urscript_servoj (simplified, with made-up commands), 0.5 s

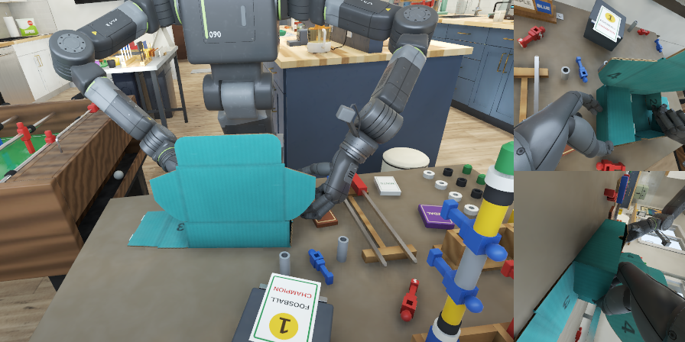R joints 74 26 -124 89 -46 -31 62, 536 -23 50, 88 7 -47, -7 100 1, 0, tips 16 43 123, 27 54 126, 4 35 115, -10 43 56, -22 41 51. L joints 67 55 -95 81 120 -36 42, 486 207 76, -27 -83 -50, -79 -11 60, 60, tips 15 -9 125, 22 -83 125, 6 -84 126, -10 -40 66, -21 -39 59. Torso joints 329. Base. Camera 1056 201 450, -87 -12 -48, -11 99 -5
right: servoj([1.2966, 0.4622, -2.1606, 1.5546, -0.8088, -0.5428, 1.0748])
right: rq_move(255)
right: set_thumb([0.016, 0.043, 0.123])
right: set_index([0.027, 0.054, 0.126])
right: set_middle([0.004, 0.035, 0.115])
right: set_ring([-0.010, 0.043, 0.056])
right: set_little([-0.022, 0.041, 0.051])
left: servoj([1.1672, 0.9516, -1.6574, 1.4089, 2.0937, -0.6366, 0.7310])
left: rq_move(96)
left: set_thumb([0.015, -0.009, 0.125])
left: set_index([0.022, -0.083, 0.125])
left: set_middle([0.006, -0.084, 0.126])
left: set_ring([-0.010, -0.040, 0.066])
left: set_little([-0.021, -0.039, 0.059])
set_torso([0.329])
set_base([0.000, 0.000, 0.0000])

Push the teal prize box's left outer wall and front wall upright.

right: servoj([1.2868, 0.4529, -2.1666, 1.5355, -0.8113, -0.5304, 1.0777])
right: set_thumb([0.020, 0.073, 0.106])
right: set_index([0.018, 0.034, 0.117])
right: set_middle([0.005, 0.038, 0.117])
right: set_little([-0.021, 0.041, 0.051])
left: servoj([1.2095, 0.8884, -1.6863, 1.3006, 2.1823, -0.7698, 1.0529])
left: rq_move(147)
left: set_thumb([0.015, -0.013, 0.125])
left: set_index([0.024, -0.080, 0.126])
left: set_middle([0.006, -0.080, 0.125])
left: set_little([-0.021, -0.039, 0.060])
set_base([0.000, 0.000, -0.0001])
